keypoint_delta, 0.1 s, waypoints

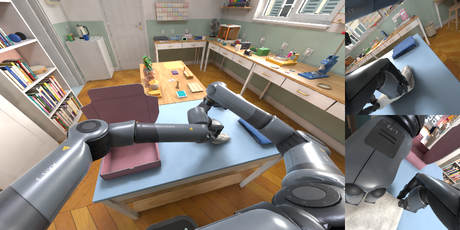R 163 501 465, 19 98 5, -95 19 -24, 0, tips 13 39 123, 24 51 125, 6 45 63, -14 43 56. L 217 501 368, 10 99 3, -87 10 -48, 0, tips 15 -37 123, 24 -50 125, 6 -50 123, -13 -48 121. Base. Head -14 43. Camera 579, 0 68 73, 100 0 0

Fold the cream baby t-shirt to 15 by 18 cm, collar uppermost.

R500499500500499499500499499t505521492i498479490m500500500r500500500 L500499499t504473488i499517492m500506497r500499500 B500500500 E501500
